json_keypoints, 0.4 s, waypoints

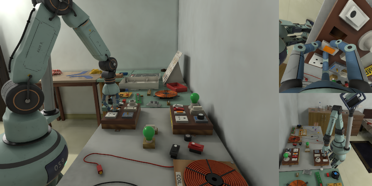R 225 303 66, 0 0 -100, 100 3 0, 29, tips 0 -21 146, 20 11 147, -20 12 146. Base. Camera 498 -531 416, -13 95 -29, 99 12 -5
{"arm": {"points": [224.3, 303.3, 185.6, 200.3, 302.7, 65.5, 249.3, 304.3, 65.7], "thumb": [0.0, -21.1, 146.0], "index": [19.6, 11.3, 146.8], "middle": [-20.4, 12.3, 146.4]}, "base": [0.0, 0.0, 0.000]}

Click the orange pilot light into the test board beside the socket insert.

{"arm": {"points": [224.4, 303.3, 185.6, 192.4, 302.5, 65.5, 257.3, 304.5, 65.8], "thumb": [0.0, -29.5, 146.2], "index": [27.1, 15.9, 146.6], "middle": [-27.5, 15.8, 146.7]}}
